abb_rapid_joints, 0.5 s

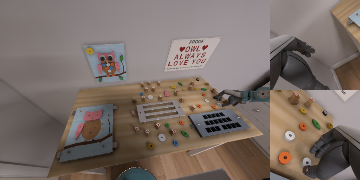R joints 72 92 -91 80 101 -25 -7, 436 -635 32, 0 -1 -100, 98 -18 0, 31, tips 15 24 125, 21 70 126, 4 70 125. L joints -21 38 68 142 67 -100 9, 282 468 167, 0 0 -100, -98 -17 0, 96, tips 15 12 123, 21 -106 124, 4 -106 125. Torso joints 263. Base. Head -9 46. Camera 166 -12 518, 69 -10 -72, -15 -99 0
T_ROB_R: MoveAbsJ [72.4,91.9,-91.1,79.6,100.5,-25.4,-6.7], vmax, fine, tool0;
T_ROB_R: g_MoveTo 30.6;
T_ROB_R: Set_thumb [14.8,24.1,124.5];
T_ROB_R: Set_index [21.2,69.6,125.6];
T_ROB_R: Set_middle [3.8,69.8,125.5];
T_ROB_L: MoveAbsJ [-20.5,38.3,67.7,142.0,67.0,-100.1,9.4], vmax, fine, tool0;
T_ROB_L: g_MoveTo 96.0;
T_ROB_L: Set_thumb [15.2,12.0,123.1];
T_ROB_L: Set_index [21.2,-105.7,124.2];
T_ROB_L: Set_middle [4.1,-106.2,125.3];
Set_torso [262.7];
Set_base [0.0,0.0,0.0];
Set_head [-8.6,45.9];

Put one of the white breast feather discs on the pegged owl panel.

T_ROB_R: MoveAbsJ [70.6,90.0,-92.4,77.7,102.5,-22.3,-8.1], vmax, fine, tool0;
T_ROB_R: g_MoveTo 29.4;
T_ROB_R: Set_thumb [14.7,25.8,124.5];
T_ROB_R: Set_index [21.3,67.6,125.6];
T_ROB_R: Set_middle [3.7,68.2,125.5];
T_ROB_L: MoveAbsJ [-20.5,38.3,67.7,142.1,66.9,-100.1,9.5], vmax, fine, tool0;
Set_base [0.0,0.2,0.0];
Set_head [-8.7,45.9];
